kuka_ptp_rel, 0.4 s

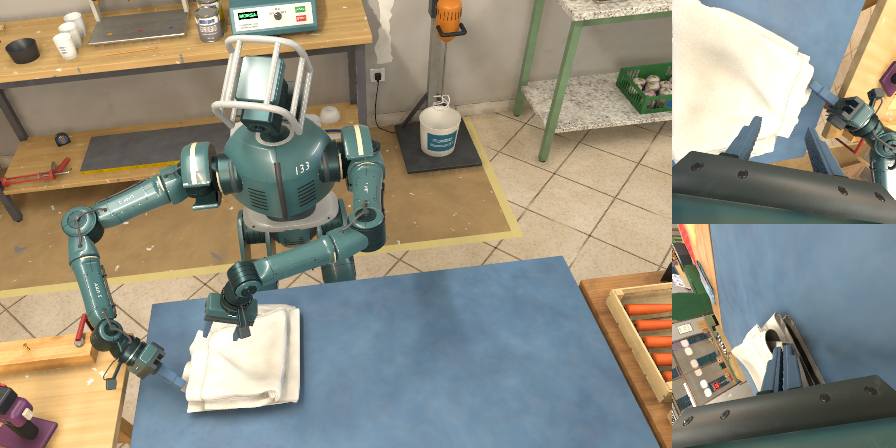R joints 81 71 -102 89 -37 41 -169, 519 -296 52, 37 70 -61, -27 -55 -79, 2. L joints 98 -2 -91 70 -74 68 71, 467 -171 168, 0 -42 -91, 1 -91 42, 60. Torso joints 332. Base. Camera 1245 93 1289, -70 3 -72, 10 99 -6

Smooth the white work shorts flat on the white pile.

R: PTP_REL {A1 -0.22, A2 -0.03, A3 0.09, A4 -0.17, A5 0.13, A6 -0.01, A7 -0.27}
R: GRIP(0.0)
